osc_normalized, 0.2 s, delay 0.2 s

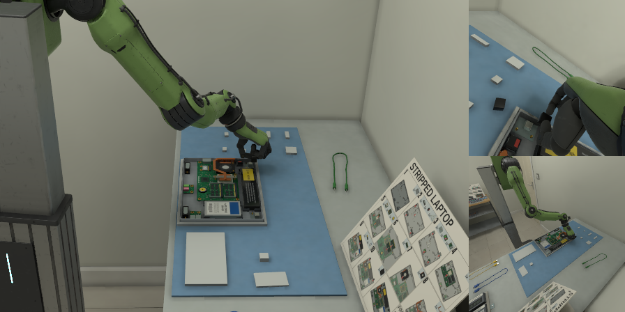R 372 -553 45, 1 -1 -100, 7 -100 1, 5, tips 18 32 106, 18 60 108, 6 44 64, -10 42 58. Base. Camera -1246 -594 978, 87 6 -49, 8 -100 4

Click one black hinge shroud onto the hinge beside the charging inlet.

[0.006, 0.009, -0.002, 0.012, 0.004, 0.012, 1.00, 0.000, 0.000, 0.000, 0.000, 0.000, 0.000, 0.000, 0.000, 0.000, 0.000, 0.000, 0.000, 0.000, 0.000, 0.000]
